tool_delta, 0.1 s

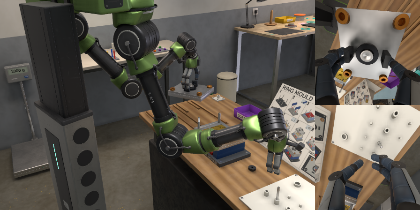R 385 659 898, 9 99 6, -57 10 -82, 18, tips 0 -18 146, 12 16 147, -12 17 147. L 149 561 1512, -6 99 -8, 56 10 82, 90, tips 0 50 145, 12 -57 147, -12 -57 147. Base. Camera 1611, -2 41 91, 100 5 0

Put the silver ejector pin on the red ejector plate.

R518536522487497517501t500500500i500500500m500501500 L501498493500500500485t500453488i500543495m500543495 B500500500
